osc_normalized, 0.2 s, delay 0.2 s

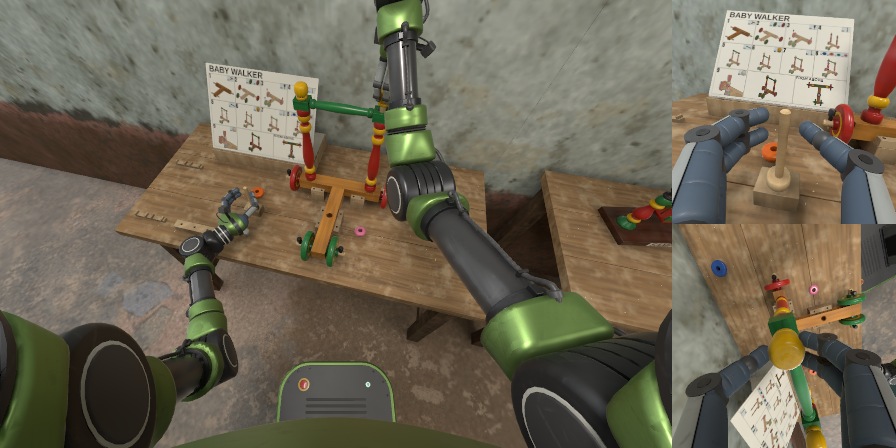R 740 -123 447, -3 3 -100, -91 41 3, 26, tips 0 -21 144, 12 23 147, -12 22 146. L 676 306 124, 99 -12 0, -12 -99 0, 30, tips 0 24 145, 12 -23 146, -12 -23 147. Base. Head 0 57. Camera 105 1 841, 54 0 -84, 0 -100 0

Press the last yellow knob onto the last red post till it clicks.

[0.001, 0.001, -0.029, 0.000, 0.000, 0.000, 0.83, 0.000, 0.000, 0.000, 0.000, 0.000, 0.000, 0.000, 0.000, 0.000, 0.000, -0.005, -0.003, 0.000, 0.000, 0.000, 0.78, 0.000, 0.000, -0.003, 0.000, 0.006, -0.003, 0.000, 0.005, -0.003, 0.000, 0.000, 0.000, 0.000, 0.000]
